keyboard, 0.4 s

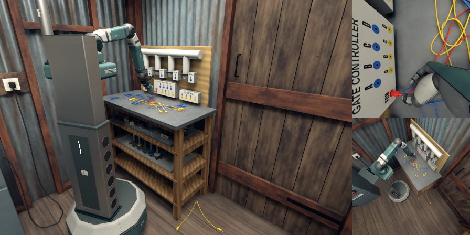R -209 399 1745, 11 30 95, 29 90 -32, 17, tips 15 25 124, 15 69 125, 6 43 73. Base. Camera 1325, 0 35 93, 100 -1 0

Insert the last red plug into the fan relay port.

> a14 r10 s49 k5 q17 l16 x1
